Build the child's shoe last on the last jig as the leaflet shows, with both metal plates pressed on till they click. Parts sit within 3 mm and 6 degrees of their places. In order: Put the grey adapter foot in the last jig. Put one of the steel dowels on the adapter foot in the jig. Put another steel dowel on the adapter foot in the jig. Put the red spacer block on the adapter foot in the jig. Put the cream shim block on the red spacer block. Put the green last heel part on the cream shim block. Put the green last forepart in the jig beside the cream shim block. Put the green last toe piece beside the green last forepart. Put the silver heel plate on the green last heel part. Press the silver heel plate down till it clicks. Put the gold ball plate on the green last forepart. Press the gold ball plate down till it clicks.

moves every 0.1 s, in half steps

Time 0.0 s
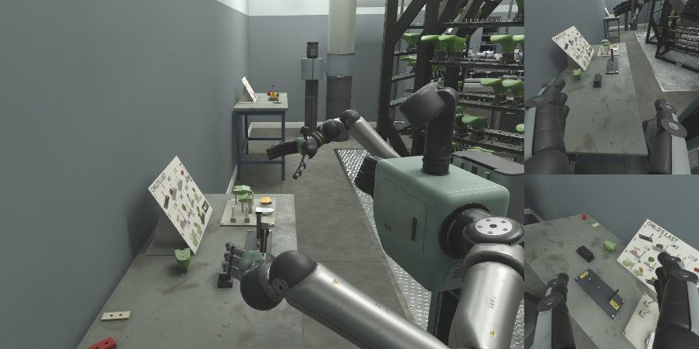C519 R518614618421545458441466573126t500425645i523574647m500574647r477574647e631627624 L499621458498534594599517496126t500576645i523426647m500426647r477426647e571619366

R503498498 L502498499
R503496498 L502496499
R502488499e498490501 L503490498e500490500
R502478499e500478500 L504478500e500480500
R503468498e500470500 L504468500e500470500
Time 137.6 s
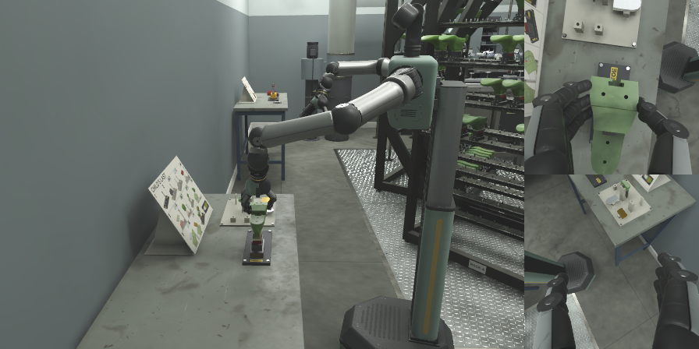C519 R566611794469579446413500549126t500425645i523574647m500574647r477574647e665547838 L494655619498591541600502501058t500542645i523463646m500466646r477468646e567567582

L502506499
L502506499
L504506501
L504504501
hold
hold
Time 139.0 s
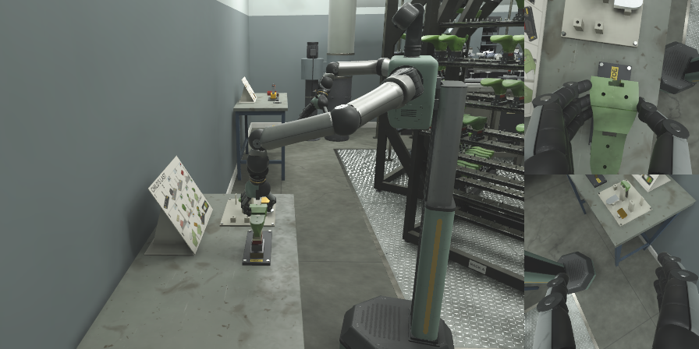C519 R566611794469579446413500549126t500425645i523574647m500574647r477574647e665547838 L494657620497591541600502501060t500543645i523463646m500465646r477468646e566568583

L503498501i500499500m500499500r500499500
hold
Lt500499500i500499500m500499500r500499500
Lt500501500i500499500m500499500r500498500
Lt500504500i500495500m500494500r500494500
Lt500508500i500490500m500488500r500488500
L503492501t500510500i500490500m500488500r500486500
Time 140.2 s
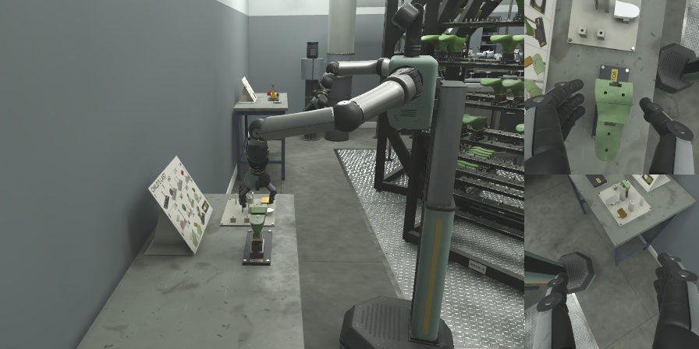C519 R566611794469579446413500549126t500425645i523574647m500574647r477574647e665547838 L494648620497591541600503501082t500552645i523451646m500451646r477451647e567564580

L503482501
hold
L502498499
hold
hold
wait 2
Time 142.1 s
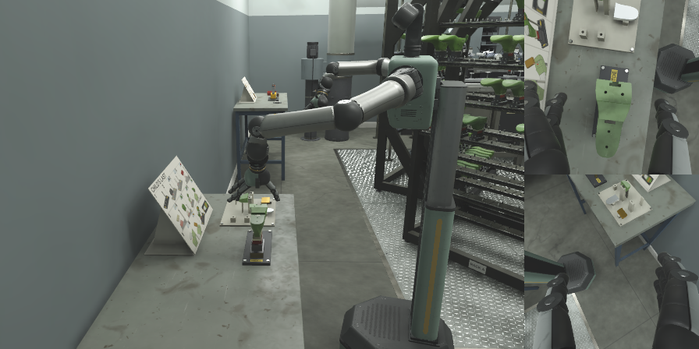C519 R566611794469579446413500549126t500425645i523574647m500574647r477574647e665547838 L494646620497591541600502502126t500575645i523399630m500426646r477398629e567564580

L501492516501492502500t500492500m500509500
L498492534500486500500t500489500m500511500
L493492559502482499500t500489500m500511500
L488498583502476499500t500491500m500510500
L485504605502470499500t500493500m500511500
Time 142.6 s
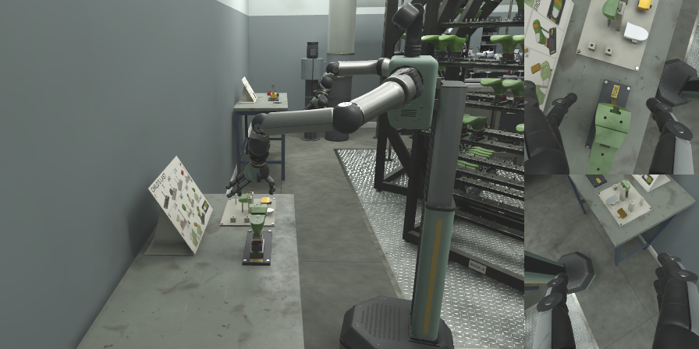C519 R566611794469579446413500549126t500425645i523574647m500574647r477574647e665547838 L491646635490591541598502519102t500562645i523398629m500442647r477397629e567566581

L483510619503468501500t500494500m500511500e475522535
L484514622501464502500t500494500m500504500
L483516621501458502500t500493500m500504500
L483522619503454503500t500492499
L484526610503452503500t500498501i500501501m500511500r500502502
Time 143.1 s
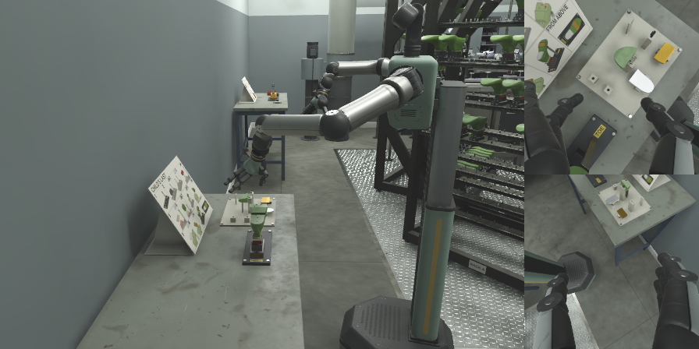C519 R566611794469579446413500549126t500425645i523574647m500574647r477574647e665547838 L485651668475590535584502554085t500553645i523398629m500450647r477397629e560574593

L489530600503448503500t500503500i500499500m500500499r500501500
L490528583503450503500t500501500m500500499r500500499e492566569
L493524559503456503500t500496499m500497500r500499499e514594571
L498524540503460503500e528602571
L499526532501458504500e538596574
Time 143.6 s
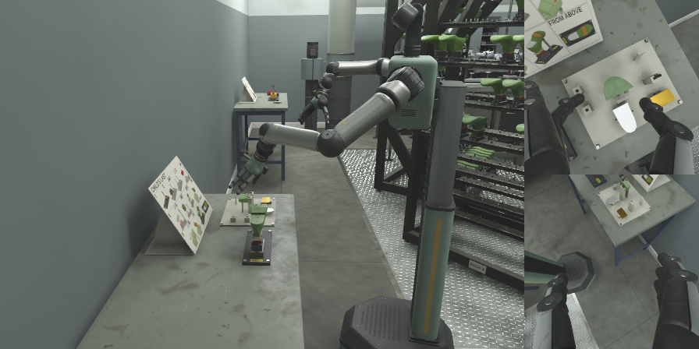C519 R566611794469579446413500549126t500425645i523574647m500574647r477574647e665547838 L482657686461589525556501583082t500552645i523399630m500452647r477397629e561594611

L499528530501452504500i500498498e542588579
L501528523501448504500e539570572
L503528516499448504500e533552559
L502520508499454504500e526536544
L501514504499460504500e519522534
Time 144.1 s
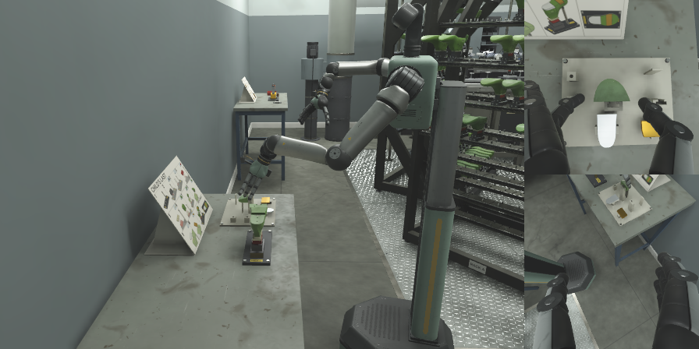C519 R566612794469579446413500549126t500425645i523574647m500574647r477574647e665547838 L482665691452588504509501600080t500550645i523399631m500452647r477397629e572612628

L500516500499470504500e511512522
L501526497499484503500e507508510
L501528497501494502500e506506505
L501522497501498502500e503504503
L501514497
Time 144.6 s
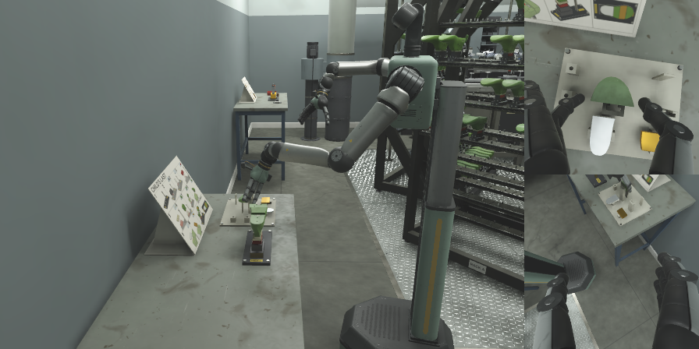C519 R566612794469579446413500549126t500425645i523574647m500574647r477574647e665547838 L482672691451587498497501600080t500550645i523399631m500452647r477397629e575615631

hold
hold
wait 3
L501500496
hold
L501498496
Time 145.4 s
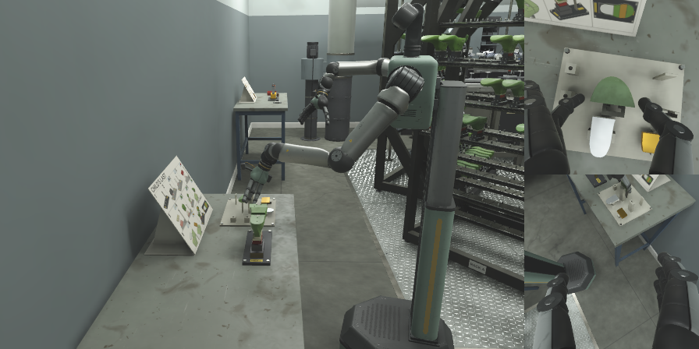C519 R566612794469579446413500549126t500425645i523574647m500574647r477574647e665547838 L482672691451587498498501600080t500550645i523399631m500452647r477397629e575615631

hold
hold
L501500497t500498500i500498498m500502500
L501502497t500495500m500506500e502502508
Lt500492500m500509500
Lt500490500i500498498m500511500
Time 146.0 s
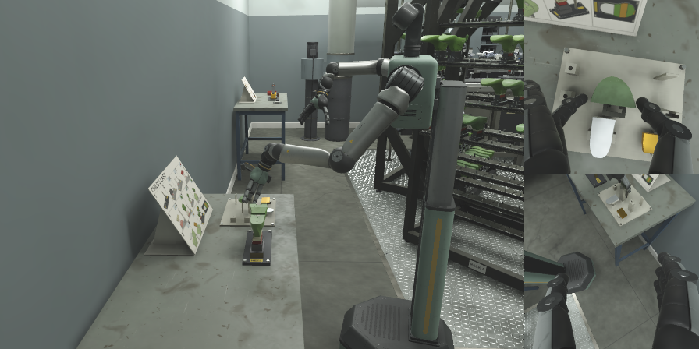C519 R566611794469579446413500549126t500425645i523574647m500574647r477574647e665547838 L481673691451587498498501600072t500546645i523399631m500456647r477397629e575616631

Lt500491500m500511500
Lt500492500m500506500
Lt500496500m500501500
Lt500493499i500499499m500512498r500502502
Lt500485497i500502501m500525493r500506505
Lt500479495i500505504m500535489
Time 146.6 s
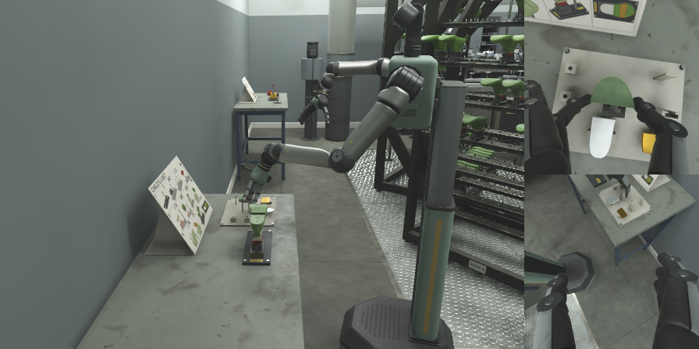C519 R566612794469579446413500549126t500425645i523574647m500574647r477574647e665547838 L481673691451587498498501600057t500539645i523401633m500465647r477399630e575616631

Li500506505r500506505
L501498497t500477495i500505504m500534489r500506505
L501496497i500503502r500506505
L501488497i500503502r500507505
L503476497e504506507
